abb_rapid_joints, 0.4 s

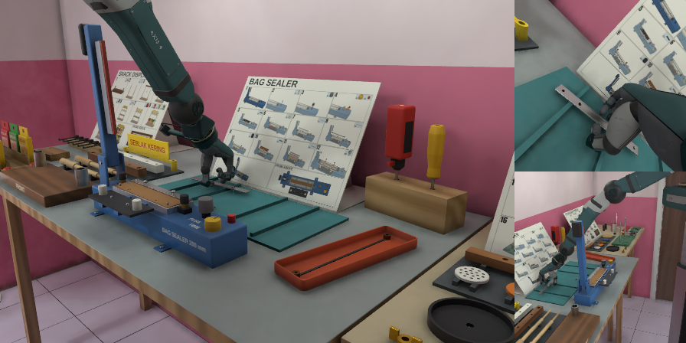R joints 41 106 39 0 4, 570 -420 810, 1 5 -100, 72 -70 -3, 12, tips 18 27 107, 17 66 108, 6 43 74. Torso joints 934. Base. Camera -499 -459 1138, 96 -5 -26, -6 -100 -1
MoveAbsJ [41.0,105.8,39.1,-0.4,3.9], vmax, fine, tool0;
g_MoveTo 12.4;
Set_thumb [17.9,27.4,106.9];
Set_index [17.3,66.3,108.0];
Set_middle [6.5,43.3,73.9];
Set_torso [933.8];
Set_base [0.0,0.0,0.0];

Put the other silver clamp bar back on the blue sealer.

MoveAbsJ [41.1,105.6,39.4,-0.5,3.8], vmax, fine, tool0;
g_MoveTo 5.2;
Set_thumb [17.9,32.4,106.8];
Set_index [18.3,61.3,108.0];
Set_middle [6.5,43.6,73.6];
